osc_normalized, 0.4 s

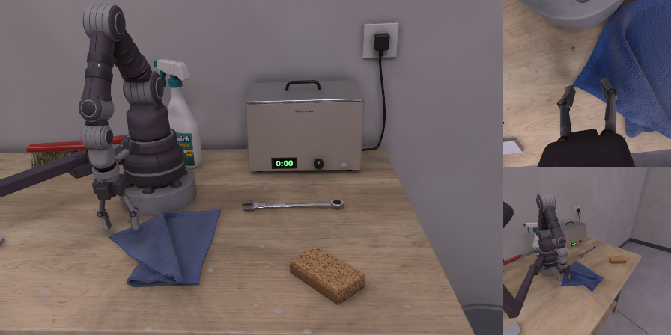R 101 -141 38, -11 11 -99, 71 70 0, 44. Camera 871 -451 497, -70 58 -41, 66 75 -5

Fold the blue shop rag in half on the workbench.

[0.003, 0.005, -0.068, 0.005, 0.006, 0.000, 0.23]
